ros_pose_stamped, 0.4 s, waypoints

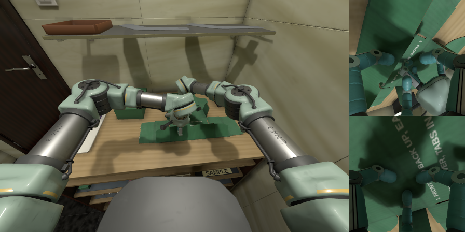R 631 -50 -2, 1 -1 -100, -59 81 -1, 35, tips 0 -27 129, 21 12 129, -21 13 129. L 536 -19 62, 46 5 -89, 35 91 23, 47, tips 0 32 133, 26 -16 132, -27 -16 133. Base. Head 0 43. Camera 106 0 521, 73 0 -68, 0 -100 0
right_pose: {position: {x: 0.6314, y: -0.0501, z: -0.0015}, orientation: {x: -0.311, y: 0.950, z: -0.004, w: 0.004}}
right_gripper: {position: 0.0353}
right_thumb: {thumb_x: 0.0000, thumb_y: -0.0274, thumb_z: 0.1292}
right_index: {index_x: 0.0212, index_y: 0.0125, index_z: 0.1286}
right_middle: {middle_x: -0.0213, middle_y: 0.0131, middle_z: 0.1289}
left_pose: {position: {x: 0.5363, y: -0.0187, z: 0.0623}, orientation: {x: 0.200, y: 0.951, z: 0.073, w: 0.225}}
left_gripper: {position: 0.0465}
left_thumb: {thumb_x: 0.0000, thumb_y: 0.0317, thumb_z: 0.1328}
left_index: {index_x: 0.0259, index_y: -0.0161, index_z: 0.1320}
left_middle: {middle_x: -0.0273, middle_y: -0.0158, middle_z: 0.1325}
base: {forward: 0.0000, left: 0.0000, turn_left: 0.000}
head: {pan: 0.001, tilt: 0.751}

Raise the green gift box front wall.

right_pose: {position: {x: 0.6308, y: -0.0500, z: -0.0082}, orientation: {x: -0.312, y: 0.950, z: -0.002, w: -0.001}}
right_gripper: {position: 0.0446}
right_thumb: {thumb_x: 0.0000, thumb_y: -0.0307, thumb_z: 0.1325}
right_index: {index_x: 0.0264, index_y: 0.0150, index_z: 0.1325}
right_middle: {middle_x: -0.0262, middle_y: 0.0147, middle_z: 0.1322}
left_pose: {position: {x: 0.4952, y: -0.0147, z: 0.0714}, orientation: {x: 0.202, y: 0.961, z: 0.059, w: 0.182}}
left_gripper: {position: 0.0429}
left_thumb: {thumb_x: 0.0000, thumb_y: 0.0321, thumb_z: 0.1327}
left_index: {index_x: 0.0221, index_y: -0.0121, index_z: 0.1309}
left_middle: {middle_x: -0.0278, middle_y: -0.0160, middle_z: 0.1320}
base: {forward: 0.0002, left: 0.0000, turn_left: 0.000}
